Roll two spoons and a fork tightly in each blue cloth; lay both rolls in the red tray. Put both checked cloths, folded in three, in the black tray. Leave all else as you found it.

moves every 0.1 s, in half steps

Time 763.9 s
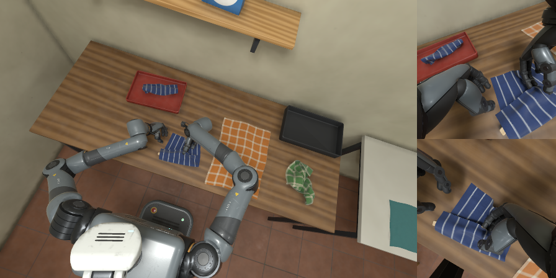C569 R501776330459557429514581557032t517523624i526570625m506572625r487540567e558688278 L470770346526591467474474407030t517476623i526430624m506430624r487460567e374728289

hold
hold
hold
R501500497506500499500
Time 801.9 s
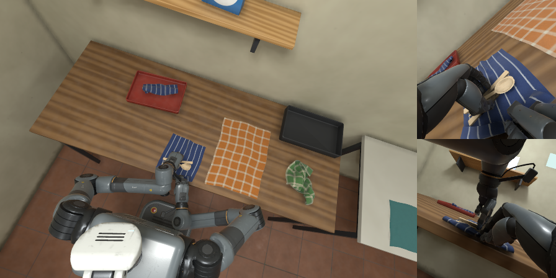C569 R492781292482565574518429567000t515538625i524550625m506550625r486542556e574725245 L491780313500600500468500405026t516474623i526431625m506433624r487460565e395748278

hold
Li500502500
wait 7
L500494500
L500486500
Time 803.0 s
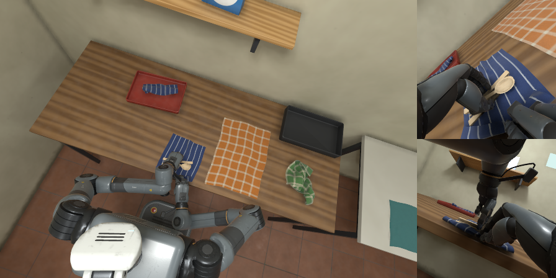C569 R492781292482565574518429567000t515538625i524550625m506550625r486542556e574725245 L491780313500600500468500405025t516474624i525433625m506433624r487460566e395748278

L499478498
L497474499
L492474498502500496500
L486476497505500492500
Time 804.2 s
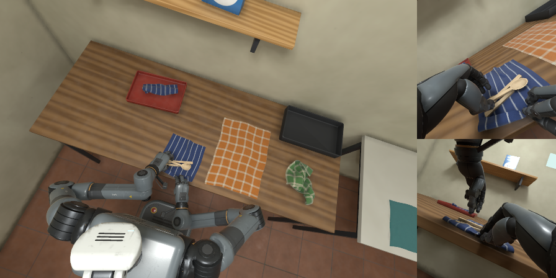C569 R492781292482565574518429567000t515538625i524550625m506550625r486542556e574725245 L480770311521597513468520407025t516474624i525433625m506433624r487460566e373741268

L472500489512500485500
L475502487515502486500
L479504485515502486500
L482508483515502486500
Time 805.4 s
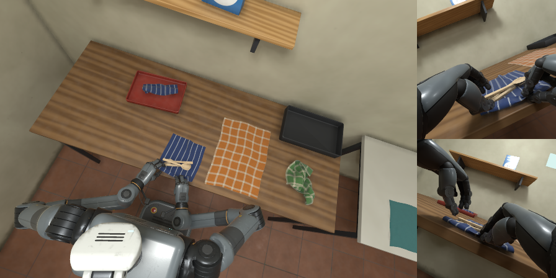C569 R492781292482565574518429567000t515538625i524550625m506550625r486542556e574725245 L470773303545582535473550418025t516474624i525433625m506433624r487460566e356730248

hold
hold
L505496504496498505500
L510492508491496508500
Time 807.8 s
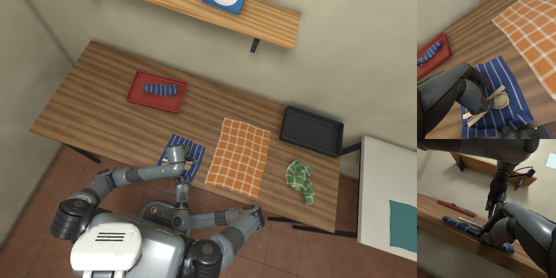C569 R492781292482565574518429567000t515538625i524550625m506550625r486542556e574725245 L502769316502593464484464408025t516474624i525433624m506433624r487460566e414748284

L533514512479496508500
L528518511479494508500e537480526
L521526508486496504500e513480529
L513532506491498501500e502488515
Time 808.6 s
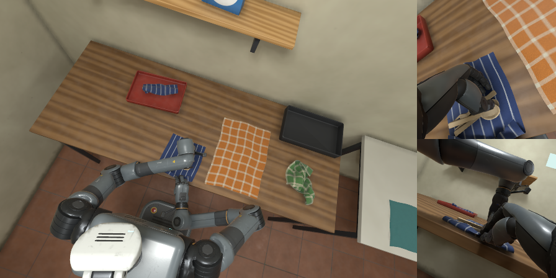C569 R492781292482565574518428567000t515538625i524550625m506550625r486542556e574725245 L508779317499586450489450414025t516474624i525433625m506433624r487460566e423744288

L500508496
L499502491
L497498488
L498498485
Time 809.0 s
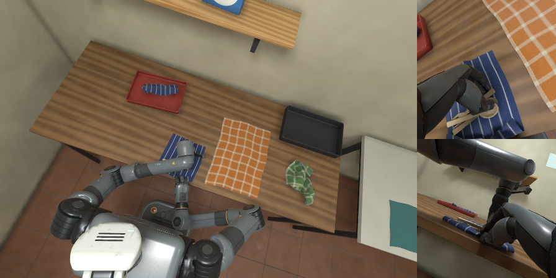C569 R492781292482565574518429568000t515538625i524550625m506550625r486542556e574725245 L508780315499587450489450414025t516474624i525433625m506433624r487460566e422745287

L498500485
L499500487
L497500488
L498500489
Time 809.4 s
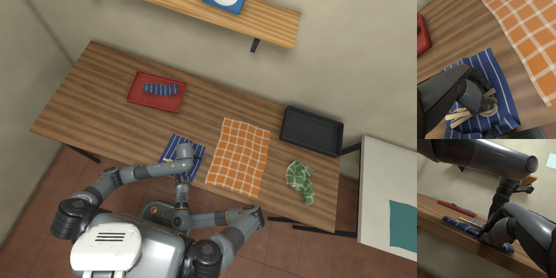C569 R492781292482565574518429567000t515538625i524550625m506550625r486542556e574725245 L507780313499587450489450414025t516474624i525433624m506433624r487460566e421746286

L499500491
hold
L501500497
hold
hold
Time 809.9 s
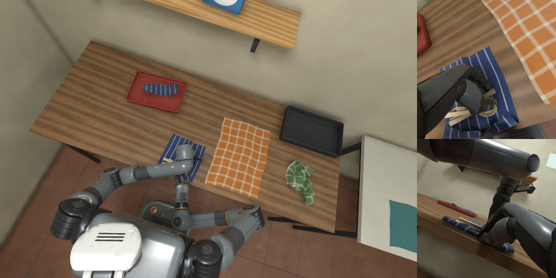C569 R492781292482565574518429567000t515538625i524550625m506550625r486542556e574725245 L507780312499587450489450414025t516474624i525433624m506433624r487460566e421747285

hold
L498498501t500501500i500499500m500499500
L499494506t500506500i501494500m500493500
L496486509t500507500
L495476510503502498500
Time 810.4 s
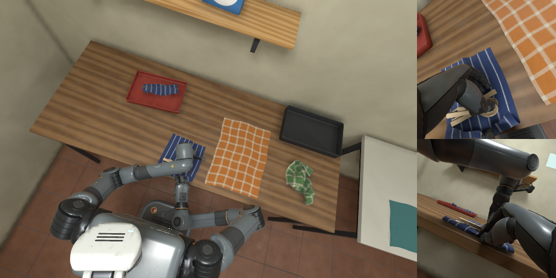C569 R492781292482565574518429567000t515538625i524550625m506550625r486542556e574725245 L507778313499587450489450414034t516478624i526428625m506428624r487460566e421746286

L493468507507502496500i500498500
L489464505510502496500
L485464502510502496500
L478470499512502493500
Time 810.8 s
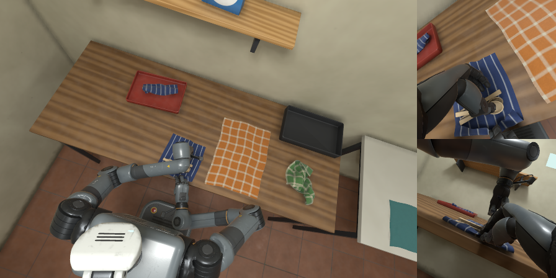C569 R492781292482565574518429567000t515538625i524550625m506550625r486542556e574725245 L505771314501590456486456411038t516481624i526426625m506426624r487460566e418746287

L472476496515504491500
L465484493518506491500
L463492493520506490500
L461496491520506490500e437502485
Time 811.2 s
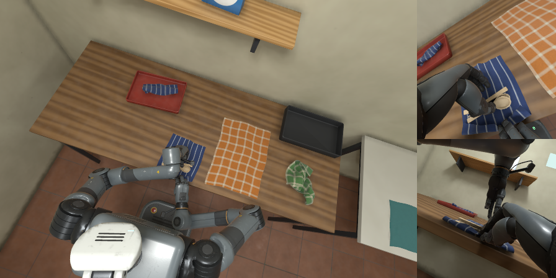C569 R492781292482565574518429568000t515538625i524550625m506550625r486542556e574725245 L498768313506594468480469407038t516481624i526426625m506426624r487460566e408747284

L460496489518506491500
L460494489518504491500
L463494490520504490500
L463496490520506490500
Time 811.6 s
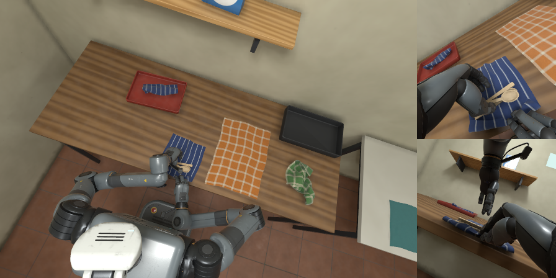C569 R492781292482565574518429568000t515538625i524550625m506550625r486542556e574725245 L491767312511597479475483405038t516481624i526426625m506426624r487460566e394747279

L461496491520506490500
L460496489519506488500
L462498488519506488500
L463506485517504489500
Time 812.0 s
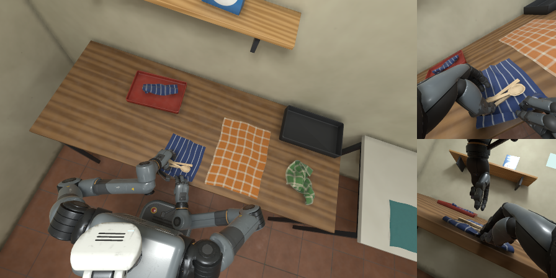C569 R492781292482565574518429568000t515538625i524550625m506550625r486542556e574725245 L482766310520598495469501405038t516481624i526426625m506426624r487460566e379744271

L468512482514504489500
L473518479511504488500e443474453
L476522477511504488500
L476524477511504488500
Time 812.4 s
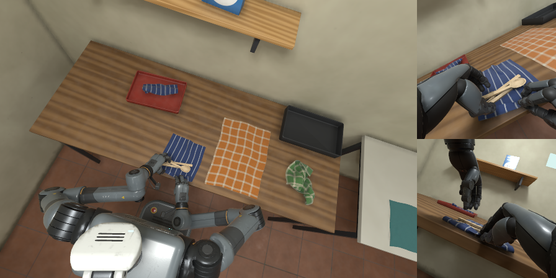C569 R492781292482565574518429567000t515538625i524550625m506550625r486542556e574725245 L476769306528596504467513407038t516481624i526426625m506426624r487460566e367739261

L479524478510506489500
L481522481508504490500
L485518483508502490500
L490514487506502494500
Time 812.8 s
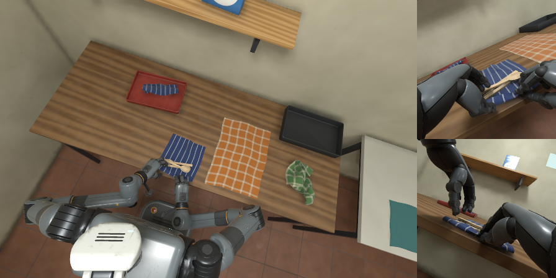C569 R492781292482565574518429567000t515538625i524550625m506550625r486542556e574725245 L472773302536593509465522409038t516481624i526426625m506426624r487460566e360734251

L492510491503502498500
L495504496502502499500
hold
hold
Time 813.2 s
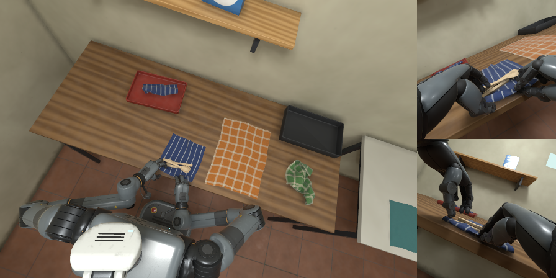C569 R492781292482565574518429567000t515538625i524550625m506550625r486542556e574725245 L471775301537592510464524410038t516481624i526426625m506426624r487460566e358733248

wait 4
L501498502
hold
hold
hold
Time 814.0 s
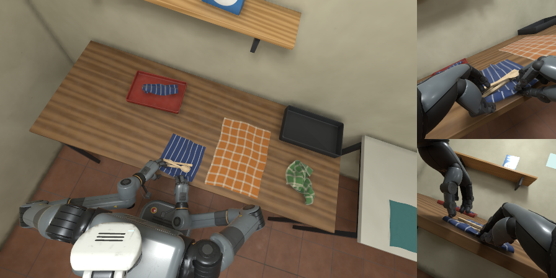C569 R492781292482565574518429567000t515538625i524550625m506550625r486542556e574725245 L471775301537592510464524410038t516481624i526426625m506426624r487460566e358733249

L500504500
L500508500
L499512498
L499514498
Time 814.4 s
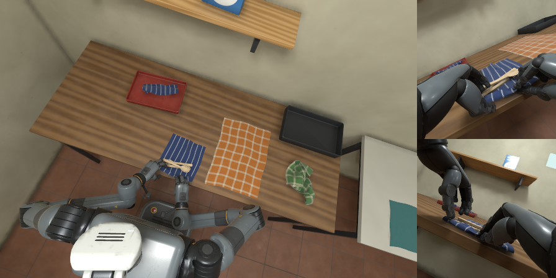C569 R492781292482565574518429567000t515538625i524550625m506550625r486542556e574725245 L471776301537593510464524410038t516481624i526426625m506426624r487460566e358733248

L499516498
L500516500e501502497
L500516500e502502499
L500514500e501502497
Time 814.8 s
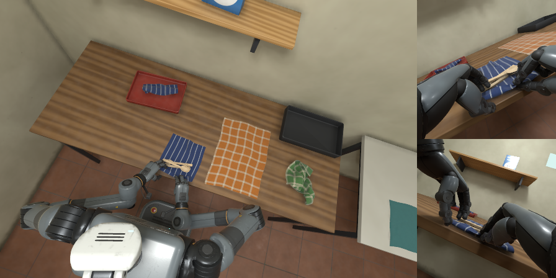C569 R492781292482565574518429567000t515538625i524550625m506550625r486542556e574725245 L471780300537592510464524410038t516481624i526426625m506426624r487460566e359734247

L500512500e502502496
L500512500e501502497
L500510500e501502497
Le501502497
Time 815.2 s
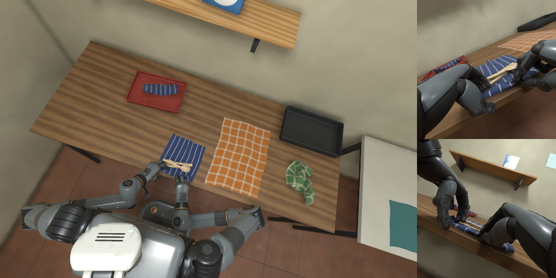C569 R492781292482565574518429567000t515538625i524550625m506550625r486542556e574725245 L471782300537593510464524410038t516481624i526426625m506426624r487460566e359734247

L500502500
hold
hold
hold
L499498498502500499500t500494500i500505500m500505500
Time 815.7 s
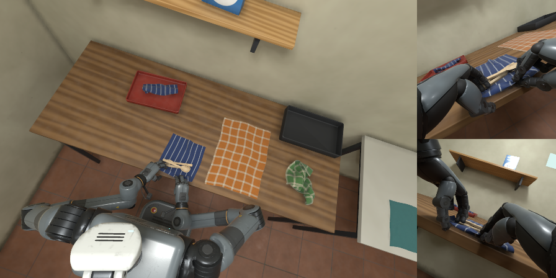C569 R492781292482565574518429567000t515538625i524550625m506550625r486542556e574725245 L471782300537592510464524410038t516481624i526426625m506426624r487460566e359734246

L499498494503500498500
L497500492505498497500
L496502493505498497500t500495500i500505500m500505500
L497500495506500499500m500505500
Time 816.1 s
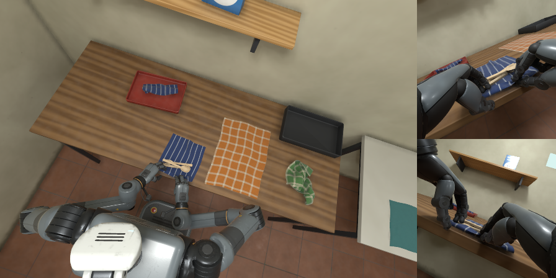C569 R492781292482565574518429567000t515538625i524550625m506550625r486542556e574725245 L471782299539591513465527410027t516475624i525432625m506431624r487460566e359734243

L497500495506500499500t500496500i500505500m500505500
L497500495506500499500t500496500i500505500m500505500e497496488
L499500494507500496500t500496500i500505500m500505500e496496486
L499500494510500496500t500496500i500505500m500505500
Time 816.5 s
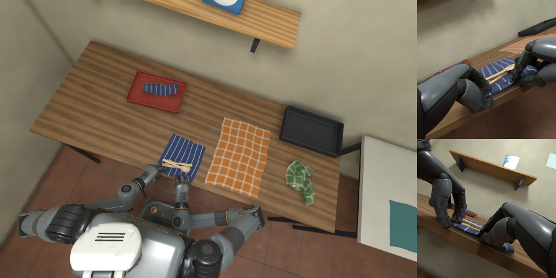C569 R492781292482565574518429567000t515538625i524550625m506550625r486542556e574725245 L470782298539590517465531412017t516470624i525437625m506437624r487460566e359734240

L496500493511500495500t500496500i500505500m500505500
L496500493513500494500t500495500i500505500m500505500
L497500492516500492500t500495500i500505500m500505500
L497502492521500492500t500495500i499505500m500505500
